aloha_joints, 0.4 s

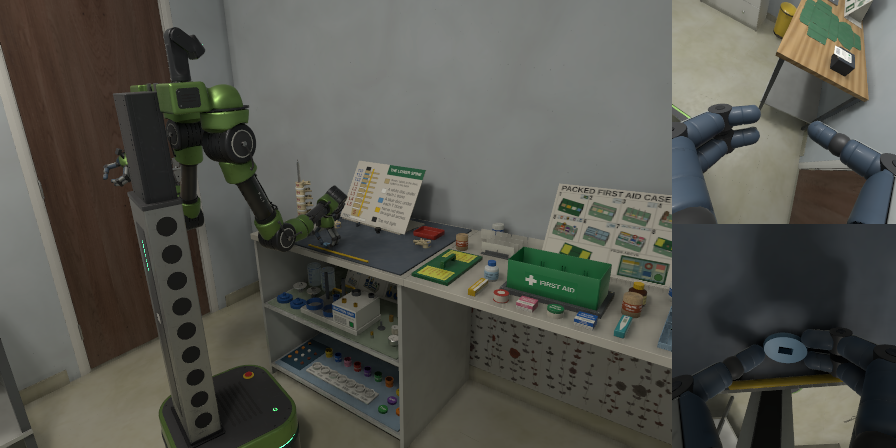R joints -20 18 87 41 -98 104, 529 16 809, 0 1 -100, 24 -97 0, 33, tips 0 -26 130, 12 24 131, -12 26 131. L joints 101 12 137 -53 -88 153, -186 551 1129, -78 -22 -59, -45 85 28, 42, tips 0 30 130, 12 -28 130, -12 -29 131. Torso joints 583. Base. Camera -383 -1523 1507, 50 80 -32, 83 -55 -6
[1.763, 0.210, 2.398, -0.917, -1.530, 2.668, 0.33, 0.000, 0.030, 0.130, 0.012, -0.028, 0.130, -0.012, -0.029, 0.131, -0.342, 0.319, 1.512, 0.708, -1.705, 1.810, 0.26, 0.000, -0.026, 0.130, 0.012, 0.024, 0.131, -0.012, 0.026, 0.131, 0.583, 0.000, 0.000, 0.000]

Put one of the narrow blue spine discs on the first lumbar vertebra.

[1.764, 0.211, 2.398, -0.917, -1.530, 2.668, 0.34, 0.000, 0.030, 0.130, 0.012, -0.029, 0.130, -0.012, -0.029, 0.131, -0.343, 0.321, 1.533, 0.705, -1.724, 1.826, 0.14, 0.000, -0.022, 0.128, 0.012, 0.021, 0.130, -0.012, 0.023, 0.130, 0.583, 0.000, 0.000, 0.000]
